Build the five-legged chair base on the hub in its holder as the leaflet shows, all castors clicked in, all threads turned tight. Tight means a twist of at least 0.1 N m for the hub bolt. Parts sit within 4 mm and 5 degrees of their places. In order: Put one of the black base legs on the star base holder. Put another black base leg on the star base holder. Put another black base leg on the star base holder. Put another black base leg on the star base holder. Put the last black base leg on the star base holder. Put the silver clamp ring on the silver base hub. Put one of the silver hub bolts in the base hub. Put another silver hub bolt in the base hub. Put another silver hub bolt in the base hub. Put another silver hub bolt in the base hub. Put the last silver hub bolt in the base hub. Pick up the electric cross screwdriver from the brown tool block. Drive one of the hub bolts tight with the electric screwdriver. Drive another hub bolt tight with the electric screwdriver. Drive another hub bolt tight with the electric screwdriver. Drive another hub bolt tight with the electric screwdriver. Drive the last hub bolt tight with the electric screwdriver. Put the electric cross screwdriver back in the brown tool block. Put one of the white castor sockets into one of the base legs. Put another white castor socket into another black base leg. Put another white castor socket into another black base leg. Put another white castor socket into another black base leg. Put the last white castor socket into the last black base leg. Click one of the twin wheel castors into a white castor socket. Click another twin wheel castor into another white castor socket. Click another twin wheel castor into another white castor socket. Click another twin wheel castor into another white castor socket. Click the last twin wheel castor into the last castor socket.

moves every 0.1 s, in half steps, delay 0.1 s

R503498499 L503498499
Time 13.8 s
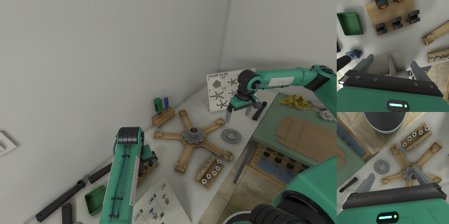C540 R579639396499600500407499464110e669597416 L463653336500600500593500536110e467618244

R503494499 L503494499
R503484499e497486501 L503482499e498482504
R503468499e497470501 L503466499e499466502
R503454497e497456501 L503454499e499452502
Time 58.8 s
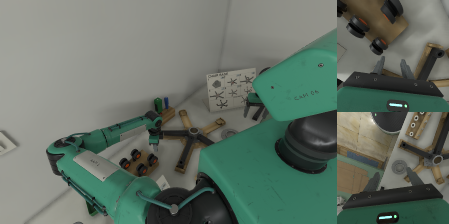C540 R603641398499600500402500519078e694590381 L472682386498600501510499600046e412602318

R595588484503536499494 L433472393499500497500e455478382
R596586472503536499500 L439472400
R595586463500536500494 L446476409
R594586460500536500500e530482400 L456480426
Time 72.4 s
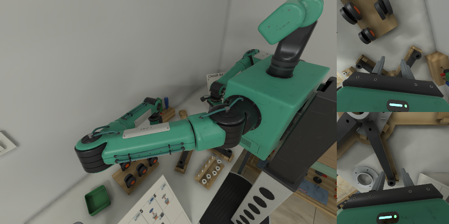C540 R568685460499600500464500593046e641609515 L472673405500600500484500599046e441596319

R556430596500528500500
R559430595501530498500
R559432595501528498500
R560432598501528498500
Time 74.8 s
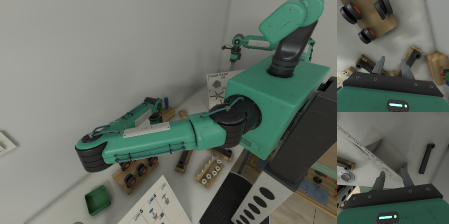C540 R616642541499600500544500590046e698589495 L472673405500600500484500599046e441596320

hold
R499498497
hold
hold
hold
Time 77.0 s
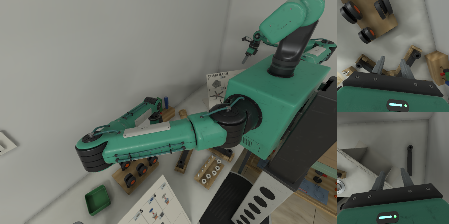C540 R647637562475595517555500583046e715590478 L472673405500600500484500599046e441596319

R597482563517512522500
R597496563517512522500
R591516558516512519500
R573554544513510516500
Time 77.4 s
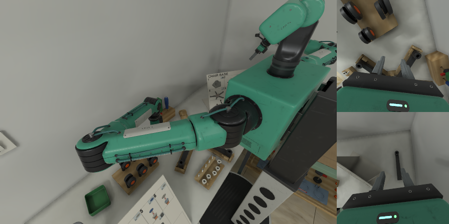C540 R668636575462587530562500578046e720592471 L472673405500600500484500599046e441595320

R548586530511506511500e498508499
R523608513507504505500e493510508
R506616502
R498620495
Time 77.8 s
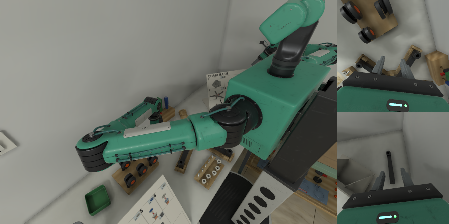C540 R677654581458583537565500576046e720593470 L472673405500600500484500599046e441596320

R496620490500500500500
R491618485
R489614480
R486602477
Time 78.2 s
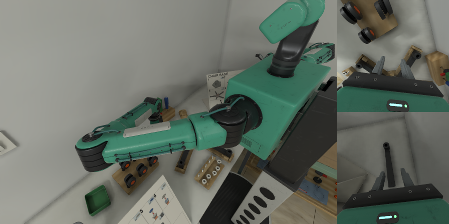C540 R675680580458583537565500576046e716593476 L472673405500600500484500599046e441595320

R484586476
R485562479
R490540483
R496518490
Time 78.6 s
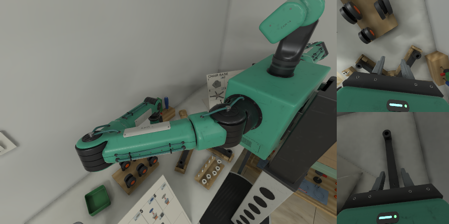C540 R672696576458583537565499576046e711593483 L472673405500600500484500599046e441595320

R498504495
hold
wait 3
R498496499
hold
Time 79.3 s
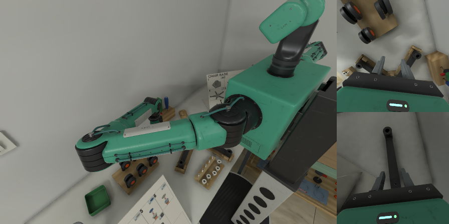C540 R672698575458583537565499576046e710593484 L472673405500600500484500599046e441595320

hold
R499496497
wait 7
R502496496
hold
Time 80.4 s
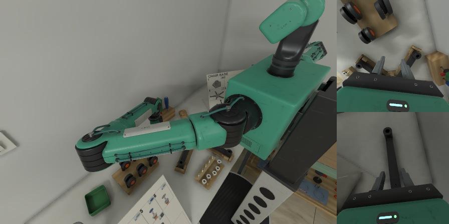C540 R672698575458583537565499576046e709593484 L472673405500600500484500599046e441595320

hold
hold
R491514505
R484532513e465516533
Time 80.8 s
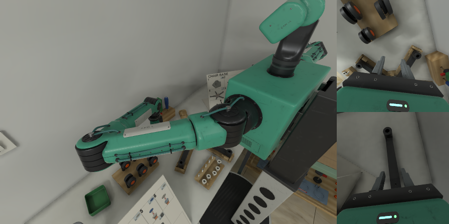C540 R672698575458583537565499576046e710593484 L472673405500600500484500599046e441595320

R475546518e458526539 Le501504503
R477546521
R481534514
R489518506
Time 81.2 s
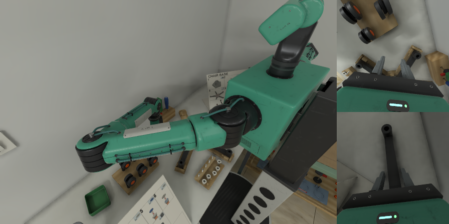C540 R668707579458583537565500576046e702598491 L472673405500600500484500599046e441596320

R496506500
hold
hold
R499498497500502500460
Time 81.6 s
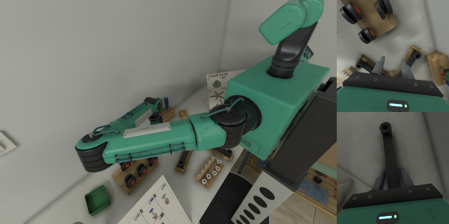C540 R666710580458583537565499576046e700599493 L472673405500600500484500599046e441596319

R499498497500502500460
R499496497500500500462
R501496498
hold
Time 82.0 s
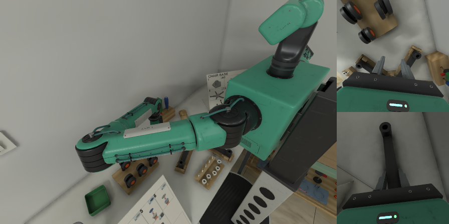C540 R666710580458583537566500575032e700599493 L472673405500600500484500599046e441596320

hold
hold
R505476498
R513452499
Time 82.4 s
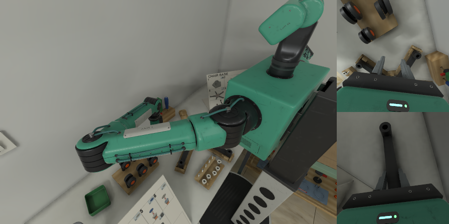C540 R666710580458583537566500575032e700599493 L472673405500600500484500599046e441596320

R527418502
R538394502
R535374503
R524364505e549482449
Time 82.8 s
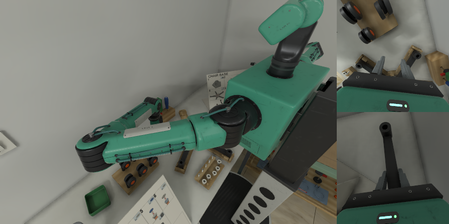C540 R672692581458583537566499575032e707595486 L472673405500600500484500599046e441596319

R509360510
R498356510
R486360507
R472360500502502501500
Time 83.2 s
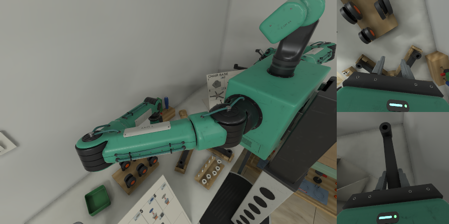C540 R674664583458583537566500575032e716592476 L472674405500600500484500599046e441595320

R451372482501504503500
R431386461499506502500
R412408441497510503500
R401430430497512503500e509500484
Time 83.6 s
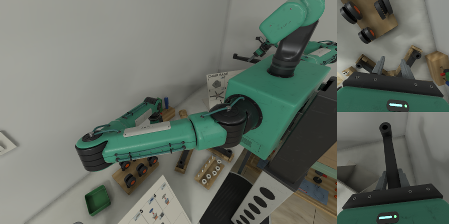C540 R663639579459583538569500572032e720591471 L472673405500600500484500599046e441595320

R396450421498512504500e507504488
R391462417498512504500e502504494
R393474412497514503500
R392480411496514505500
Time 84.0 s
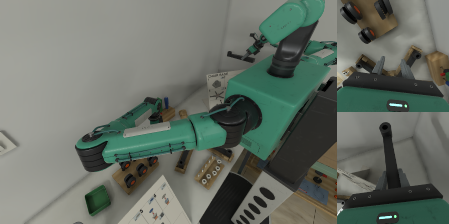C540 R642630563462583541576502565032e722591468 L472673405500600500484500599046e441595320

R390486410496514505500
R392488411498512506500
R392490411498512504500
R394490410498514504500
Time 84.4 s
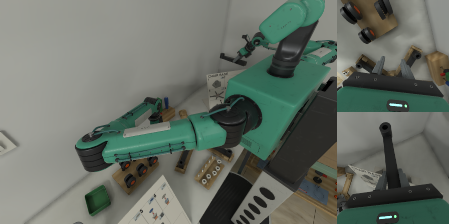C540 R619628545464583543582506557032e719590472 L472673405500600500484500599046e441595320

R392496409497514503500
R394502410498514506500
R396510410498512506500
R399516409498512506500e407498585 Le498500504
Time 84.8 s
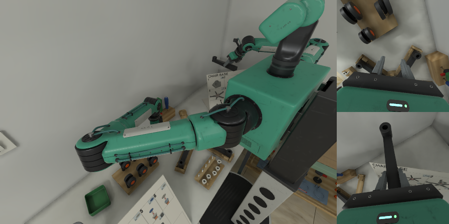C540 R597628527466583545587509548032e709590485 L472673405500600500484500599046e441595320

R400524410498512504500e389496589
R400532410498512504500e372500588
R402546411498510504500e360512579
R405552414498510504500e349524570 Le500502500
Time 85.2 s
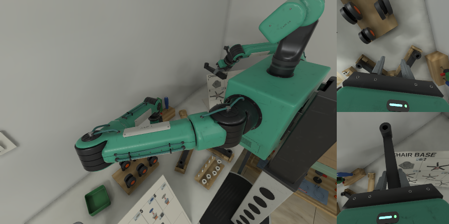C540 R576635509468582547591512540032e687590502 L472673405500600500484500599046e441595320

R411558416498510504500e342536555
R415566416498510504500e339542541
R419574418498508504500
R422580421498508504500
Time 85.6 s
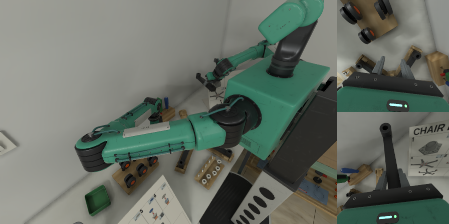C540 R557648492470582548593514534032e655596515 L472674405500600500484500599046e441595320

R425582424498508504500
R427586425501508503500e365570482
R429588426501508503500e372568470
R429590426500506504500
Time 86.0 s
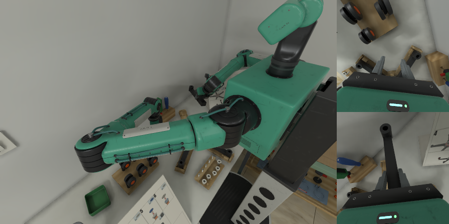C540 R541666476472582550595516528032e626610514 L472673405500600500484500599046e441595319

R433594430498506504500e396564454
R439596437499506502500e400544453
R453592451499504502500e426536459
R470582466499502502500e455542462
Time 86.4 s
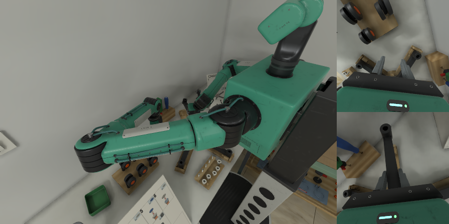C540 R527686462473582551596517523032e602623505 L472674404500600500484500599046e441595320

R487564484e482536475
R500544496e496524488
R504522502
hold
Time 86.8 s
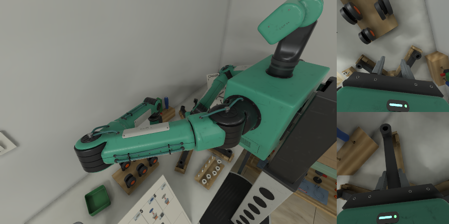C540 R524699459473582551596518522032e597630500 L472674405500600500484500599046e441595320

R502498501
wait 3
R504498502502502501500
R506498502
hold
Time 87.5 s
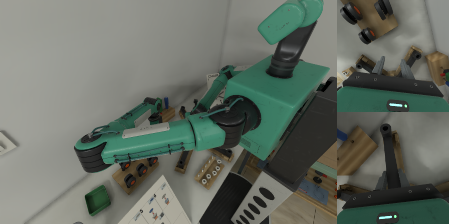C540 R524699459473582551596518522032e597631500 L472674404500600500484500599046e441595320

hold
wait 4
R502502494504502502500
R504510491506502502500
R504514491506502502500
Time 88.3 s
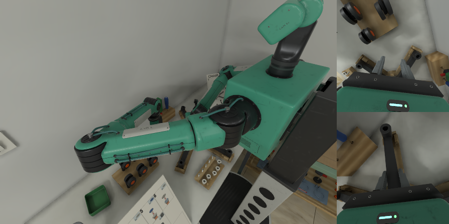C540 R524700459474581552596518521032e597631499 L472674405500600500484500599046e441595320

R505512498
R508510501501500498500
R510506502502500496500
R508504501503500488500e477480497
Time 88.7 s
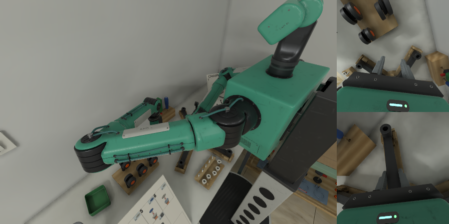C540 R524703458474580554596517521032e596634498 L472674404500600500484500599046e441595320

R504502500504500480500e455466493
R502504501505500476500
R500504500506500481500
R502502501502500490500
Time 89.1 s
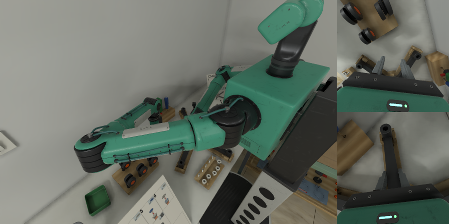C540 R525704458483581556598505522032e589629496 L472674404500600500484500599046e441595320

hold
hold
hold
R502500501500500500515
R502498501
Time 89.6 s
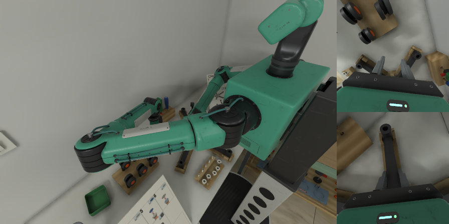C540 R525704458487581557598501521032e587629495 L472674404500600500484500599046e441595320

hold
hold
hold
hold
R503494499e496490500 L502494501
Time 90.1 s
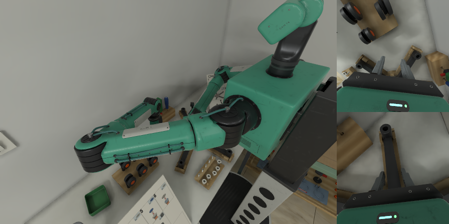C540 R524704459487581557598500522047e587629495 L472674404500600500484500599046e441595320

R503484499e496480500 L502484501e499490502
R503468499e498468499 L503470499e499476502
R503456499e500458500 L504456500e499462502
R502446501e501452503 L504444500e499452502
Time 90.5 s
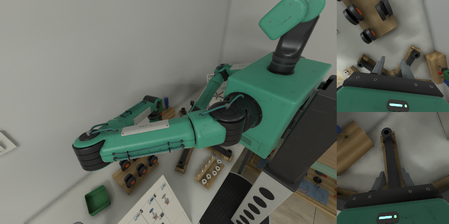C540 R524699459487581557598500522047e587625495 L472669405500600500484500599046e441593319

R502446501e501454503 L504446500e499454502
R502448501e501454503 L503448499e499456502
R503454499e500456500 L502454501e499458502
R503454499e500456500 L502454501e499456502
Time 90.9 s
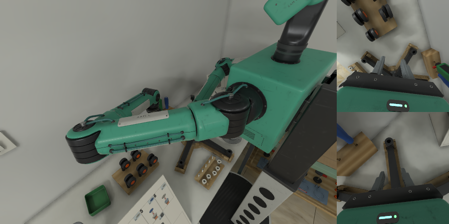C540 R524689459487581557598500522047e587616496 L472659404500600500484500599046e441583319

R503458499e498458499 L502456501e498458504
R503462499e498460499 L503460499e498462504
R503462499e500462500 L503460499e498462504
R502458501e500460500 L503458499e498462504
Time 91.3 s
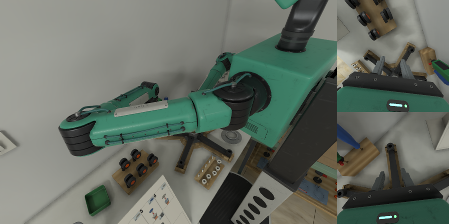C540 R524680459487581557598500522047e587607496 L472650404500600500484500599046e441574319

R502462501e500462500 L504462500e500462504
R503472499e501466498 L504472500e500466506
R504486500e502482496
Re501494498
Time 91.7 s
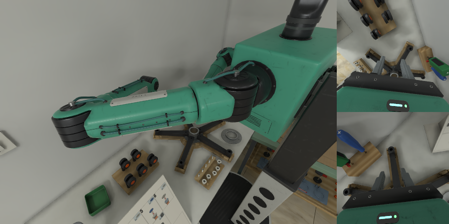C540 R524674458487581557598500522047e587599495 L472644405500600500484500599046e441566319

L503498499
hold
hold
R521492511492500499500 L522504509500502500504
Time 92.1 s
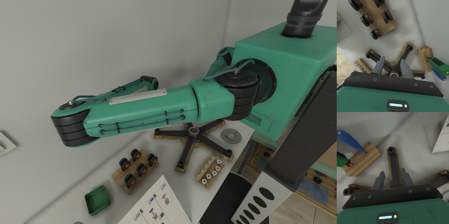C540 R524674459487581557598500522047e587598495 L472644405500600500484500599046e441565320

R546488525482500497500 L545516522500506500513
R576492546470500494500 L573538538500510500500
R599498559459500490500e636464568 L593556548499514502508
R609502566455500488500e656458563 L602568552500514500500
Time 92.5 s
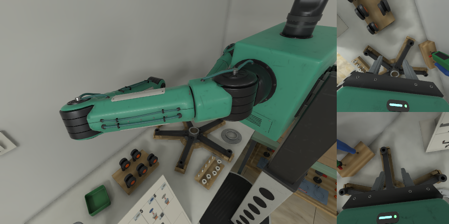C540 R535673465490589544598501521047e599596503 L482649410500600500489500599067e441568328

R610502564454500490500e658458547 L602570552502514501509
R602502556457500489500e650464530 L599572549502514501500
R589500551461500491500e625464516 L599572549502514501508
R572500542469500492500 L599574549501514498500
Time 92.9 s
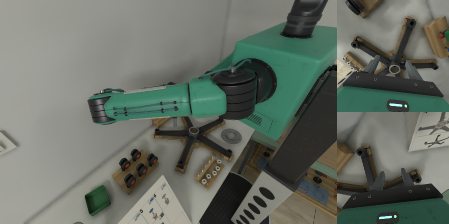C540 R557673478497599514598500522047e631587513 L503664421499600500500500600084e443580352

R554500531478502495500 L599574549501514498507e549562604
R529498514488500497500 L590566545502512501500e552554595
R511498505 L580558541502512501504e552550579
L565548531502510501500e546544557
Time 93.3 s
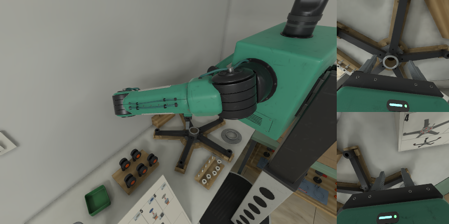C540 R566673484500600500598500522047e647583514 L523680431499600500509500600095e453593373

L546534521503506499500e535530540
L524516510e518514520
L508504501500502500500e506506507
hold
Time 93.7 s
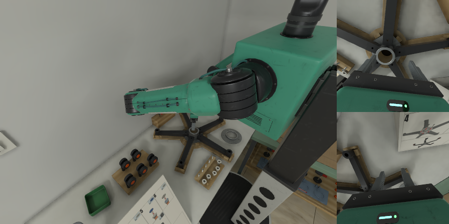C540 R566674484500600500598500522047e647583514 L531686435500600501513499599095e460599383

hold
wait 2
R500500496
hold
hold
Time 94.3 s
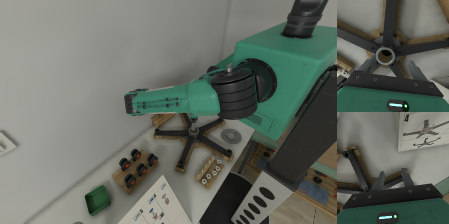C540 R566674484500600500598500522047e647583514 L531686435499600500514500599095e460600383

R499498497
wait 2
B497499496
B489496484
B477491468
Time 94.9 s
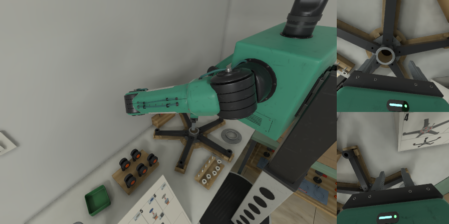C540 R567674484500600500598500521047e647583513 L532686435500600500514500599095e461600383

B465487452
B455485440
B449483432
B448483429
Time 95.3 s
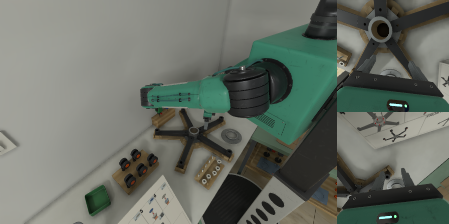C540 R599674478500600500600500507047e678583499 L557686436500600500529500596095e476600393

B450483430
B455485437
B463487449
B474491464
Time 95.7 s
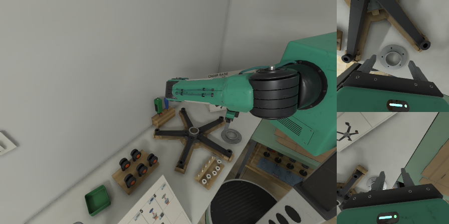C540 R639674464500600500599500487047e720583469 L590686431499600501546500589095e503600404

L496500500501500498500 B487495481
hold
hold
hold
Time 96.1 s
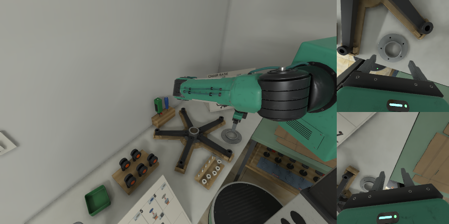C540 R648674460500600500598500483047e733583457 L597686429500600501551499586095e512600407

hold
hold
hold
hold
